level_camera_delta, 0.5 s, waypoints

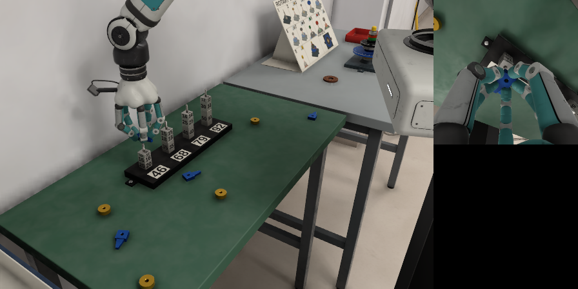R -194 482 832, -1 100 -1, 79 1 61, 21, tips 0 -18 146, 18 -6 146, 10 15 146, -11 17 146, -19 -7 146. Base. Camera 599, -1 53 85, 100 2 0

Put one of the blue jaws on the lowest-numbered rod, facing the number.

R502512497501497500486t500516490i477507486m489481487r513480486l522508487 B500500500
